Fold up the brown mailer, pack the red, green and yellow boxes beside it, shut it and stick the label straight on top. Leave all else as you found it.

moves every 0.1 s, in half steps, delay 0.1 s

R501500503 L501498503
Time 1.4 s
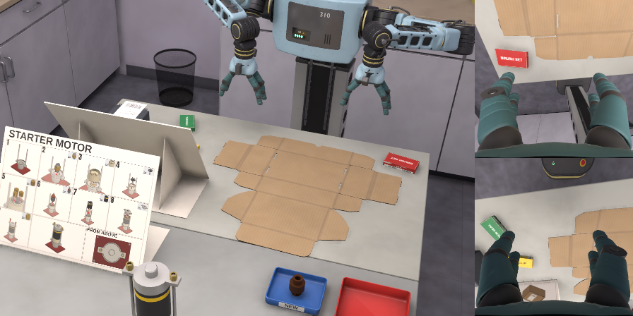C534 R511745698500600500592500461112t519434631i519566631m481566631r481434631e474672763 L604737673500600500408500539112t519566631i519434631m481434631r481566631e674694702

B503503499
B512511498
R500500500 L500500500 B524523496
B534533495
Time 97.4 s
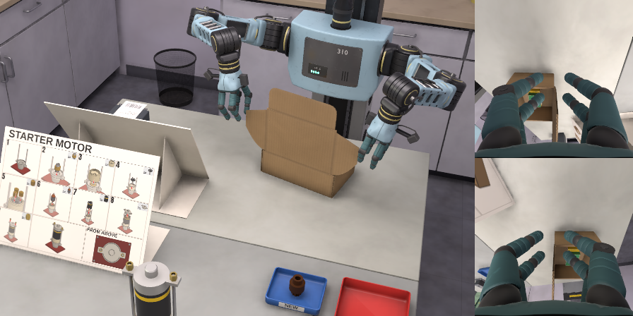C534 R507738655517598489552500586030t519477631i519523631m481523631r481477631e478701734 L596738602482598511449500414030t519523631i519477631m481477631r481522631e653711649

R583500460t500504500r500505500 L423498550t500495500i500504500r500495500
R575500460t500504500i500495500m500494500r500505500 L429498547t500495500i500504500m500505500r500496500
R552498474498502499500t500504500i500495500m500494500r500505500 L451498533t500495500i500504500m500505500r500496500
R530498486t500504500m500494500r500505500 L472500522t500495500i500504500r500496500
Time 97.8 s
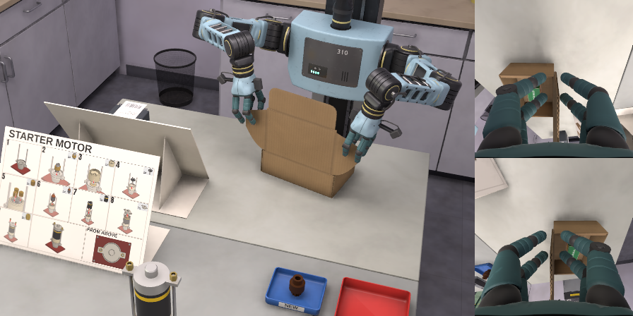C534 R519738649518598490552499585017t519483631i519516631m481515631r481484631e484700726 L584738609482598511447500415017t519516631i519482631m481484631r481517631e649711649

R514498500498510499500t500504500i500495500m500494500r500505500 L490500515500490500500t500495500i500504500m500505500r500496500
R510500506498522499500t500504500i500495500m500494500r500505500 L500498514500478500500t500495500i500504500m500505500r500496500
R514500516500552500500t500504500m500494500r500505500 L506498520500448500500t500495500i500504500r500496500
R521498523500580500500t500504500i500495500m500494500r500505500e492476523 L510498528500420500500t500499500i500504500m500505500r500496500
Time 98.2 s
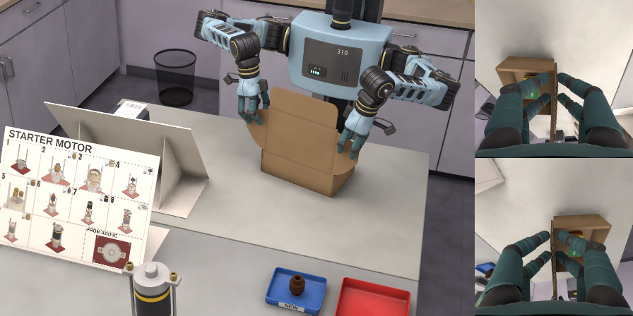C534 R521738649518598488558500581008t519487631i519512631m481509631r481489631e485699726 L582738610482598509453500412008t519511631i519486631m481488631r481513631e649711649

R530498527500606500500t500499500i500495500m500499499r500505500e499466523 L508498539499394502500t500501500i500504500m500505500r500496500
R539498525500622500500i500495500m500499499r500505500 L506498546501380503500i500504500m500499500r500501500e551496509
R543498518500630500500t500502499i500499499m500496498r500501499 L496500550501370503500t500496499i500501500m500502499r500499500e537492509
R547498511501634498500t500512496i500491495m500485494r500509495 L488500549503366502500t500487495i500510495m500512494r500490495e517486506
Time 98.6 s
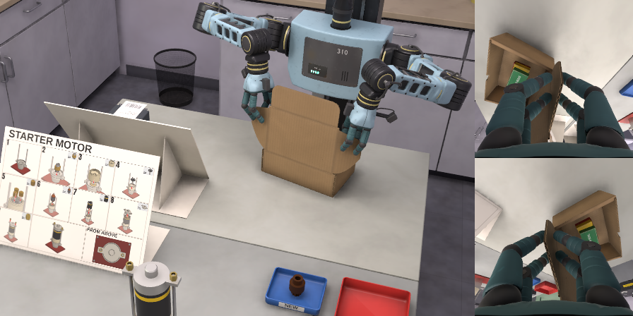C534 R525738652508598480592500539006t519484632i519506631m481510632r481493632e484695730 L584738615479598497506498400007t519514632i519491631m481489632r481510631e657712650

R548498502501636498500t500520492i500482489m500474487r500518489 L481500545503364502500t500481491i500519489m500524488r500479489e496484502
R546498494501634498500t500522489i500476485m500469481r500526484 L474500540503366502500t500479489i500524485m500528483r500474485e475478498
R538498489500618500500r500526483 L472498532501382503500i500521487r500478486
R531498489500596500500t500517491 L475498524501404503500t500483491
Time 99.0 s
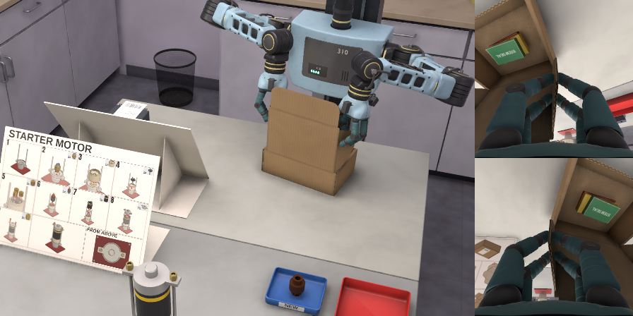C534 R532738652492598481592500461000t519490630i519503629m481506631r481493631e493686726 L580738622487598484576499435000t519508630i519495628m481493630r481506629e658708651

R528500490500578500500e561466475 L476498518501422503500m500525485r500477486
R520500491498560499500m500472482e574440495 L480498513502440501500
R513498494498540499500e563444505 L486498510500460500500
Re541462507
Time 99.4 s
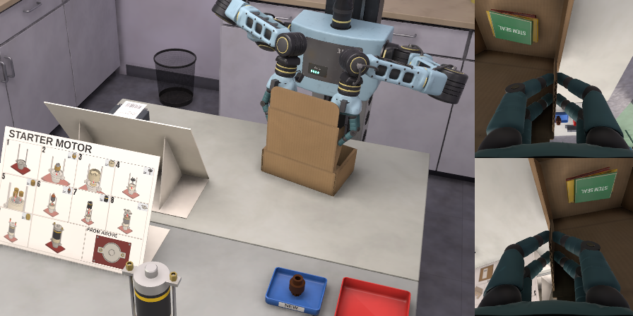C534 R535738650485598486572500430000t519490630i519503629m481505631r481492631e503679724 L578738624493598480594500467000t519508630i519495629m481493630r481506629e653706650

hold
hold
hold
hold
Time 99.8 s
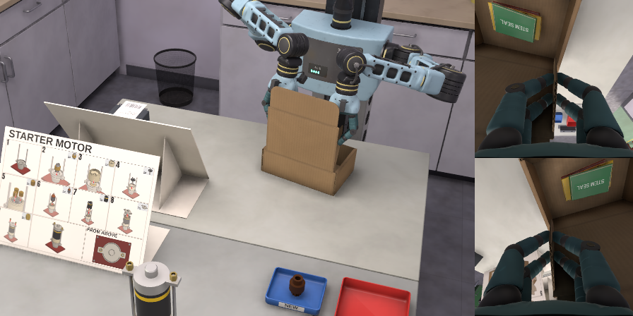C534 R536738650485598486569500427000t519490630i519503629m481505631r481492631e505677724 L577738624494598479596500470000t519508630i519495628m481493630r481506629e652706650

R494498520498456499500t500509496i500487493m500485492r500516492 L520498513502536501500t500491496i500512494m500514493r500486493
R484498540498414499500t500501499i500499499m500499499r500502499 L545498519502570501500t500499500i500501500m500501500r500499500
R468498565499380497500t500498500i500502500m500502500r500498500 L575498517502606501500t500502500i500498500m500498500r500502500
R452500583498366496500t500496500i500504500m500503500r500496500 L597500508501624503500t500504500i500496500m500496500r500504500
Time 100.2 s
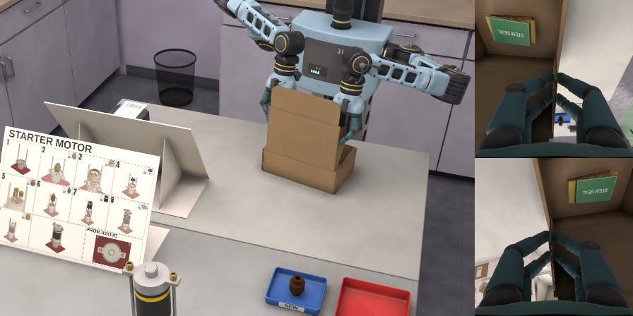C534 R534738654491598481589499454000t519488630i519505629m481508632r481492631e498678729 L582738626488598482584500445000t519510631i519493629m481490631r481507630e660708651

R429510592496362495500t500492500i500512501m500512499r500489500 L614510490501634506500t500509499i500490500m500491499r500510500
R412520589492360497500t500478500i500524502m500522497r500478500 L619520470497636508500t500523499i500477501m500480498r500523501e603538540
R398516551486362517500t500475500i500524502m500524496r500479501e415570588 L595516440478636500500t500525500i500478502m500479498r500522502e570526531
R395506509481366540500t500487500i500518501m500515499r500485500e451548554 L558504414457634494500t500515501m500482499e532512516
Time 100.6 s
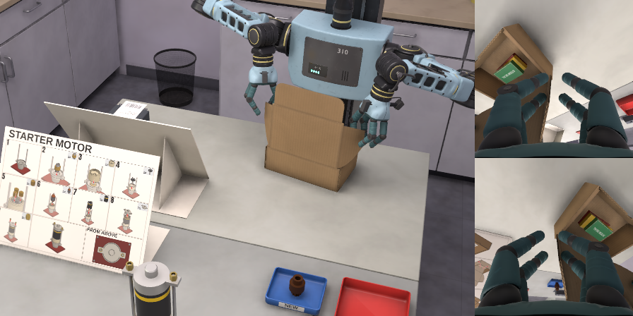C534 R524739666507597477599497517029t519474631i519519631m481524631r481478631e483686741 L597740624477597493535502406029t519525630i519480630m481476631r481520630e673714655

R405494463479376563500t500498500m500505500e486516510 L513490402436624485500t500504501i500491501m500494500
R427486436480392572500i500505500e507498481 L481484404426608481500r500504500
R460484429480420568500 L459482431431578485500m500503501
R492484438482448555500r500499500 L450482463443550489500
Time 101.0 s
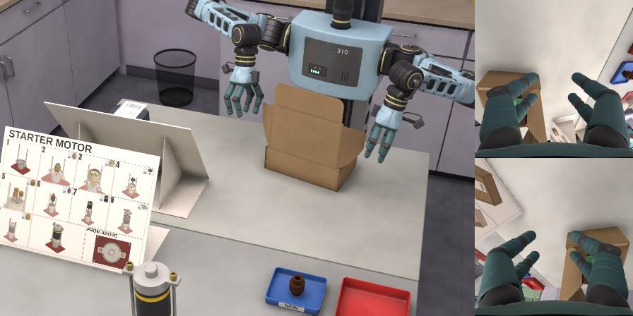C534 R510739660496595468564527571049t519466631i519532631m481534631r481468631e477691747 L600739609475595480471472409050t519534631i519468631m481465631r481532631e676715657

R519486460484474540500 L453484499458524495500
R537488479487490525500 L460488525471510498500
R551492495494498510500 L466492542487502499500
R558496499499496497500 L467498552502504501500
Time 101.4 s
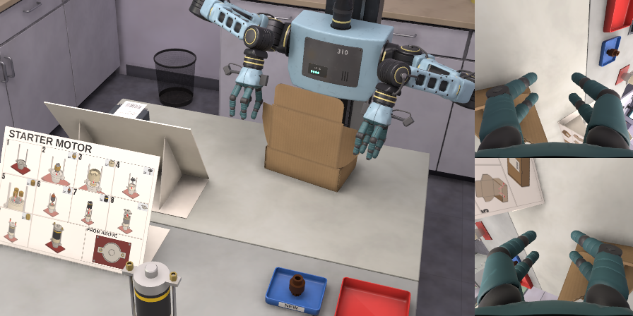C534 R512737653482589459545545577050t519467631i519533631m481534631r481467631e481688742 L593737608474589463456455423050t519534631i519467631m481467631r481533631e674714655

R560502491508488477500 L460502548525512506500
R555508478512478455500m500499500 L451508540545522512500
R547510468512464441500 L446510525558536521500
R538512463507454431500 L447512516564546527500
